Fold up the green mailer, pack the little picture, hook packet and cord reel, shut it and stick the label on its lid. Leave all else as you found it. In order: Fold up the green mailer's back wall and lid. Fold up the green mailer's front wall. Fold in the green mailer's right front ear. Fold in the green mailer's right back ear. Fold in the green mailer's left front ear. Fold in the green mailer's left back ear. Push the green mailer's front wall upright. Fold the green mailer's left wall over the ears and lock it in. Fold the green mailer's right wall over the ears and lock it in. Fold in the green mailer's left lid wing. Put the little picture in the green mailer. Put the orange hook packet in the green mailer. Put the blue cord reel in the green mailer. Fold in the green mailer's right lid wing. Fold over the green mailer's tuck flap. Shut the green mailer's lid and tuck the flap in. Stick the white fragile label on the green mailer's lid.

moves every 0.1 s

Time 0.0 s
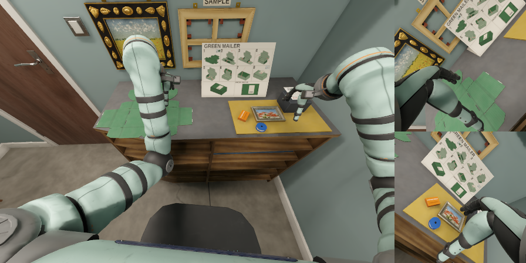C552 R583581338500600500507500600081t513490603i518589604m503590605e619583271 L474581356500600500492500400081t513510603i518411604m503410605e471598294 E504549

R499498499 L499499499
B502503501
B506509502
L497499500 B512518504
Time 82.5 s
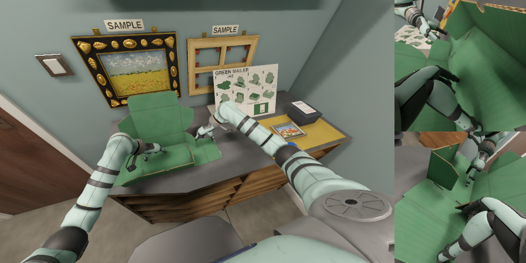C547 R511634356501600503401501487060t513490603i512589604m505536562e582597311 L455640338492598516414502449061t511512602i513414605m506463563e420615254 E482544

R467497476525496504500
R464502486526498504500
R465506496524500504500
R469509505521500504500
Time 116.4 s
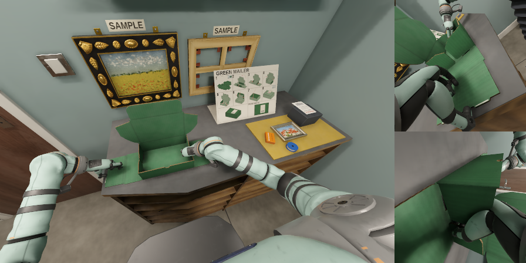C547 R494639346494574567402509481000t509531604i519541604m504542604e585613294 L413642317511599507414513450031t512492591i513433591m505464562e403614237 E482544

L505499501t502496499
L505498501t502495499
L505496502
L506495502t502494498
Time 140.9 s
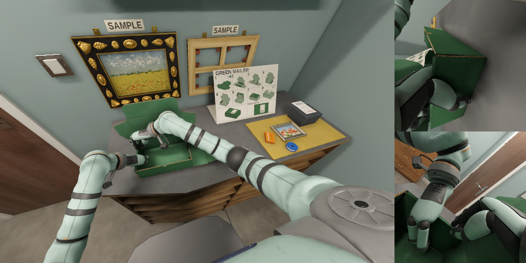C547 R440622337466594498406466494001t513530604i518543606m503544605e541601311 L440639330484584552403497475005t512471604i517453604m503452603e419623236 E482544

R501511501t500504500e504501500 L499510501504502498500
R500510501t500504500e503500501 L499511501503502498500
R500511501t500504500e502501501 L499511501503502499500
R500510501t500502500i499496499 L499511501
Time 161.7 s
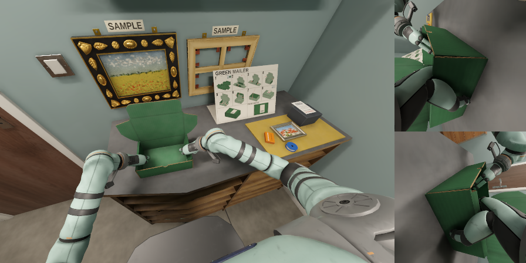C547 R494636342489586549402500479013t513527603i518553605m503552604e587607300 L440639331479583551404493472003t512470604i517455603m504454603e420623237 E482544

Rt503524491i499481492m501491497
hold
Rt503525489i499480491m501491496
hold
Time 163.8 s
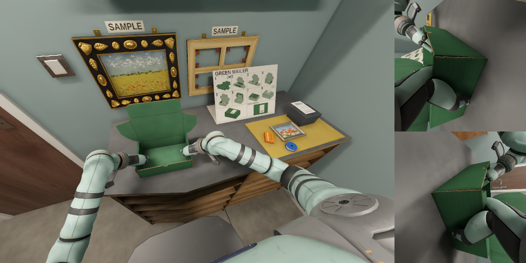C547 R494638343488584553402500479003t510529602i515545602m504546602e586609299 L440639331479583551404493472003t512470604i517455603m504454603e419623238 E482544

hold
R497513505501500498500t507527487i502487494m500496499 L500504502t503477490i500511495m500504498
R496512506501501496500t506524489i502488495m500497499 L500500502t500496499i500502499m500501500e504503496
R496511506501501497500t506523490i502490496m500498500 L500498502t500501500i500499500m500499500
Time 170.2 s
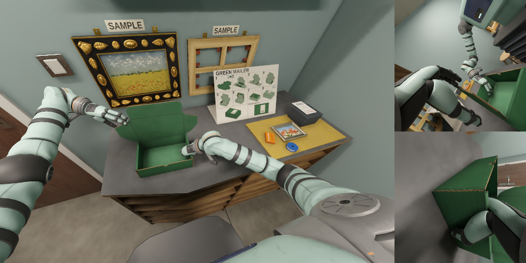C547 R494639344496584555402508482003t511529603i519545603m503546602e584609299 L428594344557582507419553526073t512504605i518418605m503419606e408572283 E482544

R499511498 L501500500m499493499
L498499499m499493499
L495498498
L497498496m500494499
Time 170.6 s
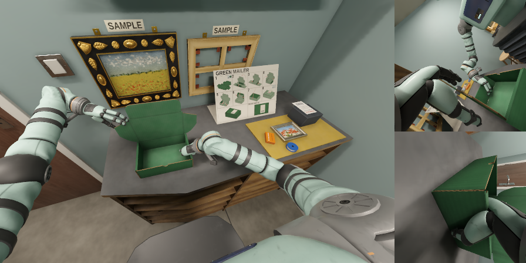C547 R494639344497584555402508482003t511529603i519545603m503546602e584609298 L426593343556582507419553526076t512504605i518418605m502413605e408572282 E482544

L499499494m501500500
Lm501504500
L499500498
Lm500503500
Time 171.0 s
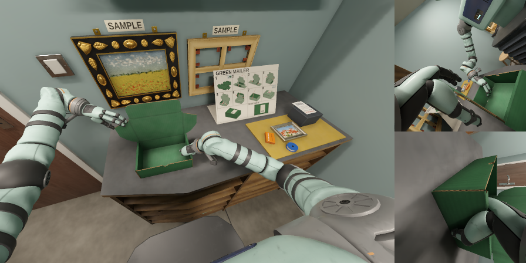C547 R494639344497584555402508482003t511529603i519545603m503546602e583609298 L426593342556583507419553526075t512504605i518418605m503416605e406574280 E482544

hold
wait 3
L498500499e504500501
hold
hold
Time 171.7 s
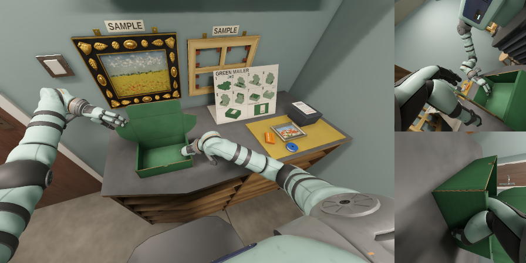C547 R494640344497584555402508482003t511529603i519545603m503546602e583609298 L426594342556583507419553526074t512504605i518418605m503417605e407575281 E482544

hold
L505509500
L511518501500500501500t500498500i500503500m500503500
L513521502498499504500t500496500i500505500m500506500
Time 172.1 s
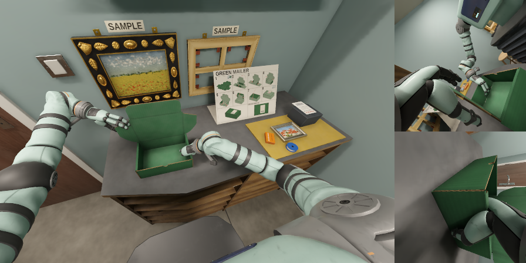C547 R494640344497584555402508482003t511529603i519545603m503546602e583609298 L428597342556583507419553526074t512504605i518418605m503417605e409578281 E482544

L513519502497496507500i500505500
L510512499497485506500t500496500m500504500
L506504496499474502500t500501500i500501500m500501500
L503500494499469500500t500493500i500505500m500503500e507551466
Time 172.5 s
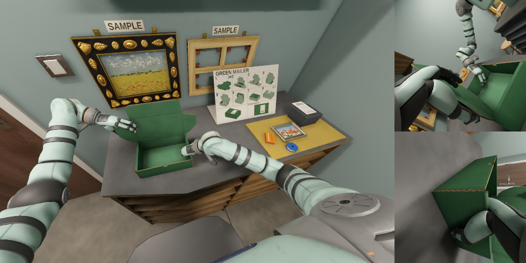C547 R494640344497584555402508482003t511529603i519545603m503546602e583609298 L433604342547587514412546505064t512500605i518423605m503423605e410593273 E482544

L504499493497469499500t501485500i500511500m500506500e513543470
L506499493496471498500t502477499i500515500m500508500e516537472
L509500494497473498500t501502500i500496500m500499501e517531475
L511500494497474498500t502509499m500496500e513526474
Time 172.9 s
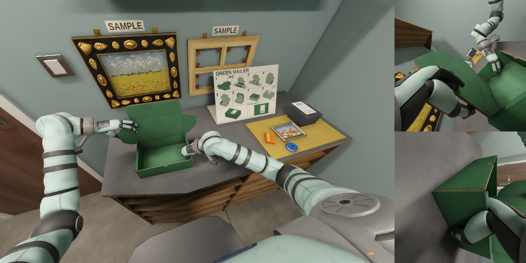C547 R494640344497584555402508482003t511529603i519545603m503546602e583609299 L436604340538588529419547464044t511488605i518434606m503428605e417609261 E482544

L514500495497475498500t502513499m500494500e507521474
L520500496501479501500t503509499m500495500e508518476
L525499497506486504500t504505500m500496500e510515481
L529498501510498506500t505503500e507507492
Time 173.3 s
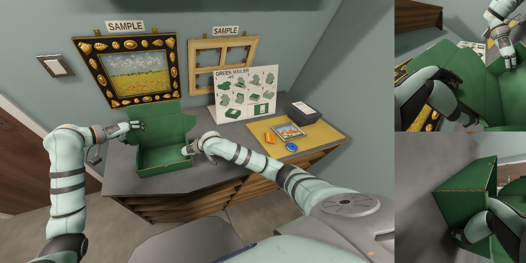C547 R494640344497584555402508482003t511529603i519545603m503546602e583609299 L444604339525588541433546442066t510502604i518424605m504422605e420617251 E482544

L530498507511510507500t505500500m500501500e498498503
L526498513512518507500t504497500e493490513
L521499517514522506500t503496501
L513500519514523505500t502495501
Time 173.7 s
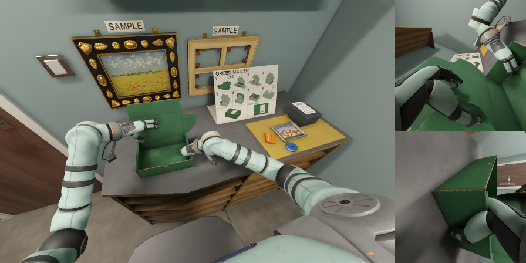C547 R494640344497584555402508482003t511529603i519545603m503546602e583609299 L456603345527581551417547469067t515503604i518424605m504423605e419615255 E482544

L506501518512522503500t501495501
L502500511507514501500t499494501
Lt498494500
Lt496495500
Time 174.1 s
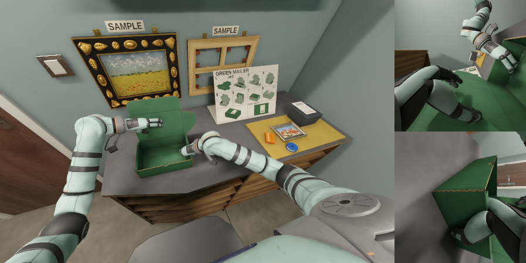C547 R494640344497584555402508482003t511529603i519545603m503546602e583609299 L458603349536576554412547492063t517499605i518424605m504423605e419610261 E482544

Lt495496500
Lt495497500
Lt495498500
Lt495498500
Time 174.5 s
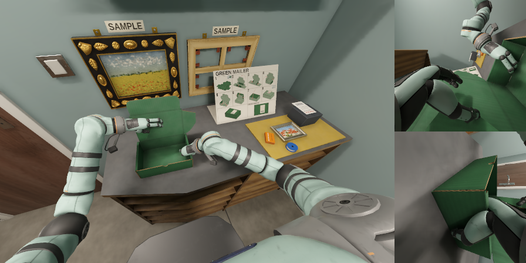C547 R494640344497584555402508482003t511529603i519545603m503546602e583609299 L458603349536576554412547492060t515496605i518424605m504423605e419610261 E482544

Lt495499500
Lt495499500
hold
Lt495500500
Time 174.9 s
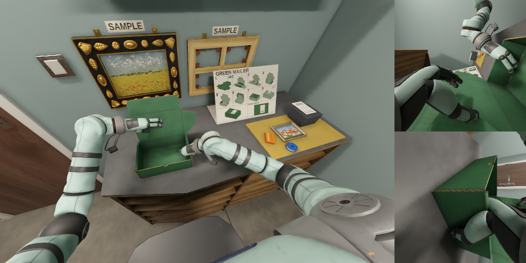C547 R494640344497584555402508482003t511529603i519545603m503546602e583609299 L458603349536576554412547492060t513496605i518424605m504423605e419610261 E482544

L498499498499499500500
L494499486494492499500t495501499
L487498474488484497500t497501499
L474499472485482495500t499502499e484510473
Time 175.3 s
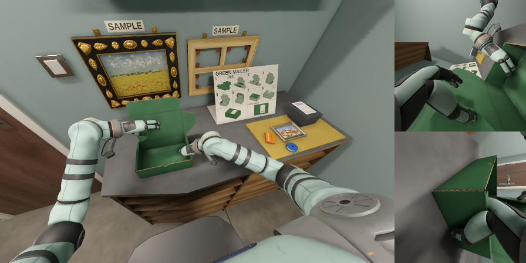C547 R494640344497584555402508482003t511529603i519545603m503546602e583609298 L456604345532580551414547481060t510496604i518424605m504423605e416613255 E482544

L464502474486485494500e480505474
L474504466491492496500t502501500e482507468
L487506456496499498500t503496501i500502500m500503500e487510462
L481512461493505498500t503493501i500505500m500505500e481502468
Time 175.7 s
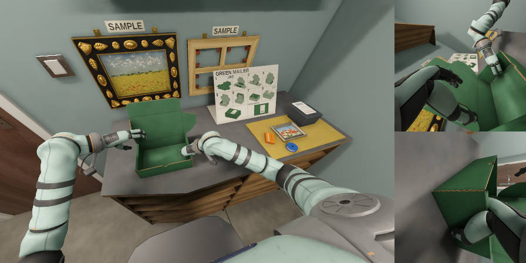C547 R494640344497584555402508482003t511529603i519545603m503546602e583609299 L445605328529586543422547458061t511497604i518424605m504424605e409617241 E482544

L468518472488510497500e473490481
L461521478486512496500t501496500i500505500m500505500
L463519481487512495500t501497500i500505500m500505500
L476511488492508497500t501497500i500503500m500502500
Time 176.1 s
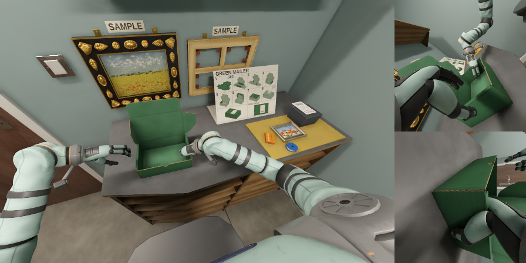C547 R494640344497584555402508482003t511529603i519545603m503546602e583609299 L431614316539590521419544462048t512491605i518430605m504430606e398611234 E482544

Lt501485498i500510499m500505499
Lt500498500i500502500m500502500
Lt500502500i500499500m500501500
hold
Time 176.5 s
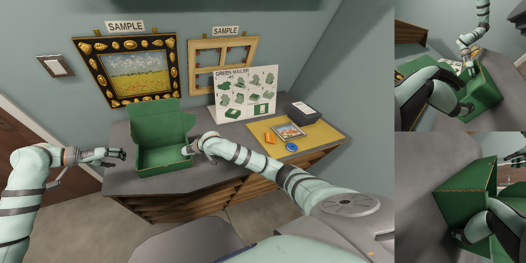C547 R494640344497584555402508482003t511529603i519545603m503546602e583609299 L428615315540590518418544464039t513485604i518435605m504433605e396610234 E482544

Li500498500
R500508498t503516494i498493497m500498499
R500503498t500501500i500499500m500499500
R500499499t500499500i500501500m500501500
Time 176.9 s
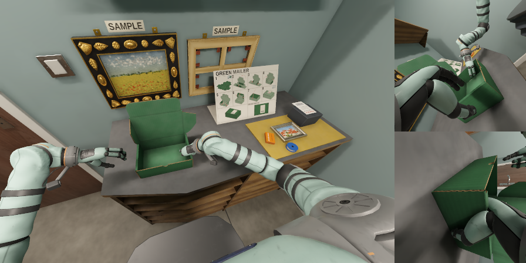C547 R494639344497584554402508482005t510529603i518545603m503547602e584609299 L429615315540590518418544463044t513489605i518433605m504432605e396610234 E482544

R500498499t500498500i501501500m500502500 L500499499
R500492498t500498500i501502500m500502500
R501481496t500498500i501502500m500503500
R502467495495500499500t501491501i500511501m500510502
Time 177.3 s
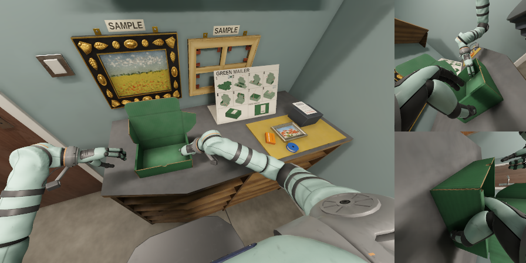C547 R494635343498583555402509482010t510526603i520548603m503549602e584608299 L429615315540590518418544464044t513489605i518433605m504432605e397610233 E482544

R502454494486500496500t502485501i499519501m500517502
R511451498485500496500i499517501m500515502e501466531
R527456504492500498500i499510501m500510501e518469516
R543467509497502500500i499504501m500505501e534474500
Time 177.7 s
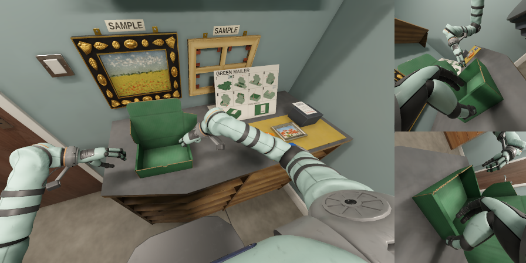C547 R500617342501591542402510481041t512512604i519566605m503565605e588595309 L429615315540590518418544463044t513489605i518433605m504432605e397610233 E482544

R555480512498505501500e544479487
R562490512498509503500e547485475
R563497512497515505500e545490466
R562501512496519506500e541491462
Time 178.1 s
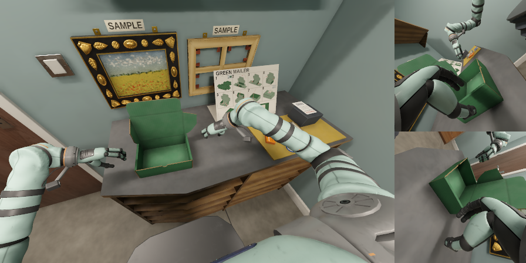C547 R525611347502592538400505495044t512511604i518568606m503567605e607588299 L429615315540590518418544464044t513489605i518433605m504432605e396610233 E482544

R562503512496520506500e535492460
R562505511497520505500e530493460
R563505511497521505500e524494462
R563505511497521506500e519496465
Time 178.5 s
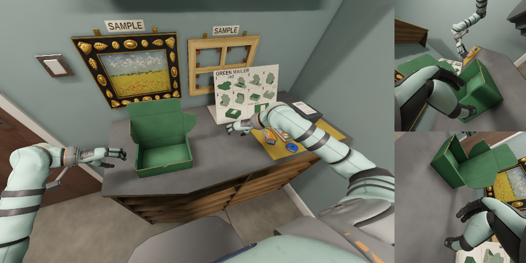C547 R552614352504595532403496525044t512511604i518568606m503568605e621585282 L429615315540590518418544463044t513489605i518433605m504432605e396610233 E482544

R563505511497520506500e514497469
R563505511496520505500e510499473
R563505511496521505500
R563505511497521506500
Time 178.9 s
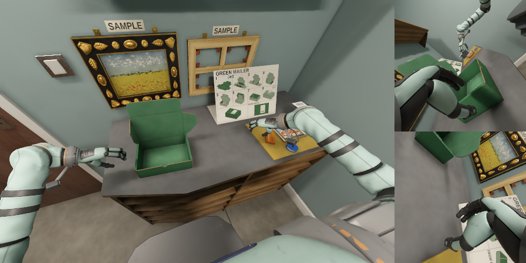C547 R576616357504597526413491549044t512511604i518568606m503568605e626584270 L429615315540590518418544463044t513489605i518433605m504432605e396610233 E482544

R563505511497521506500
R563505511497521505500
R563505511497521505500
R563505510496521506500
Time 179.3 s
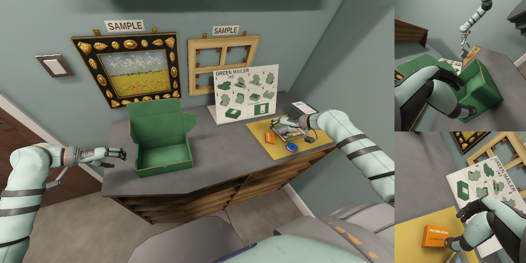C547 R606619363501598519437486576044t512511604i518568606m503568605e627583266 L429615315540590518418544463044t513489605i518433605m504432605e396610233 E482544

R563504510496521506500
R563504511497520505500
R563504511497521505500
R548503507498516504500
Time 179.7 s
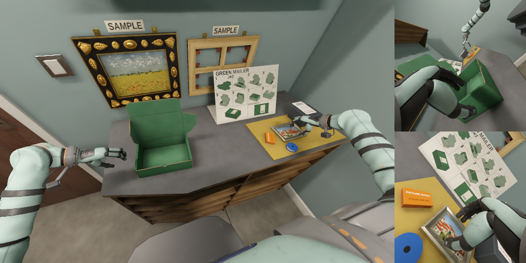C547 R634621367497599514464486592044t512511604i518568606m503568605e626582271 L429615315540590518418544463044t513489605i518433605m504432605e396610233 E482544

R523501503499508501500
hold
hold
hold
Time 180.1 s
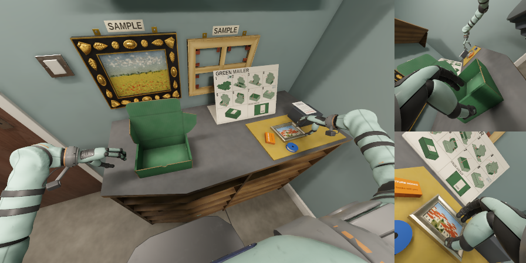C547 R640622368496599513470487595044t512511604i518568606m503568605e626581273 L429615315540590518418544463044t513489605i518433605m504432605e396610233 E482544

hold
hold
R500498498
hold
R500497498
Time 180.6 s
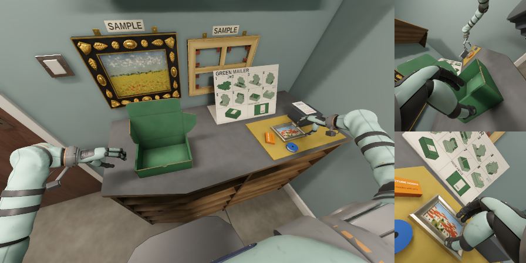C547 R640622368496599513470487595044t512511604i518568606m503568605e626581273 L429615315540590518418544463044t513489605i518433605m504432605e396610233 E482544

R500498498
hold
hold
Rt500498501i499503500m500496499
Rt501491502i498510501m501485491
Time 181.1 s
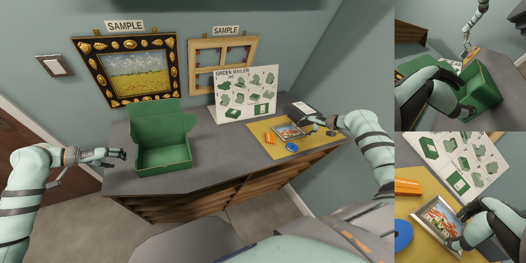C547 R640622368497599513470487595045t512510604i518569606m503566605e626581273 L429615315540590518418544463044t513489605i518433605m504432605e396610233 E482544

Rt500484501i496517500m501474476
Rt501482499i496518498m502474464
Rt500487497m501485469
Rt500493498m500494481
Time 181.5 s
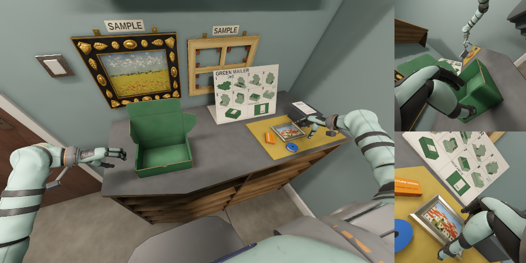C547 R640622368497599513470487595058t513492604i514588604m505538568e626581273 L429615315540590518418544463044t513489605i518433605m504432605e396610233 E482544

Ri499502499m501498492
Rm500499496
Rt500507501i499497501
R499502499t500511498i499493500
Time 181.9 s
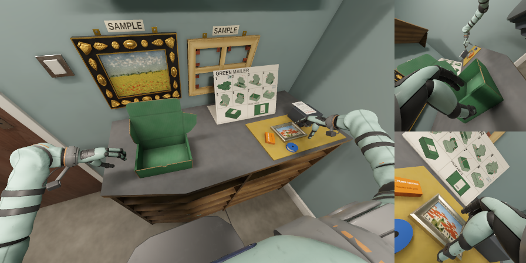C547 R640622368497599513470487595058t513491604i513587605m505537563e626581273 L429615315540590518418544463044t513489605i518433605m504432605e396610233 E482544

R499506499t500514493i500488493
R500507500t500513488i500488490
R500507500t500510489i500490487
R499507499t500503498i500498499
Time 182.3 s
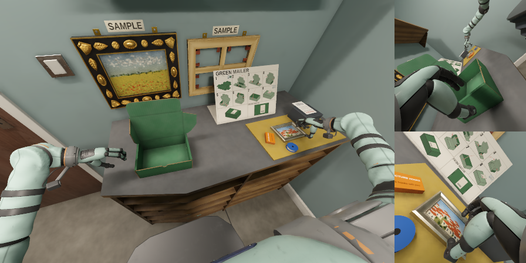C547 R640626368496599513470487595032t513509593i513570594m505537563e625583274 L429615315540590518418544463044t513489605i518433605m504432605e396610233 E482544

R499507499t500504499i501496499m500500498
R499507499t500502497i500497497m500500499
R499507499t500502499i500497498
R500507499t500505499i500495498m500500498
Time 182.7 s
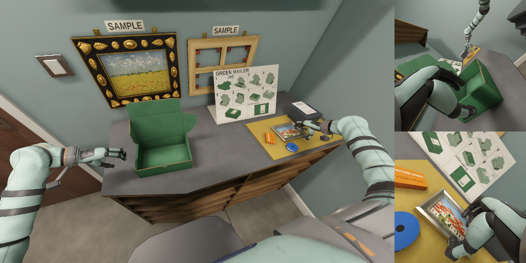C547 R640630368496599513470487595028t513511592i513568594m505537562e624585274 L429615315540590518418544463044t513489605i518433605m504432605e396610233 E482544

R500507500t500500498i500500498m500500501
R499507499t500501499i500500499m501500500
R499508499t500498498i500502498m500500502
R499508499501501501500m500500501
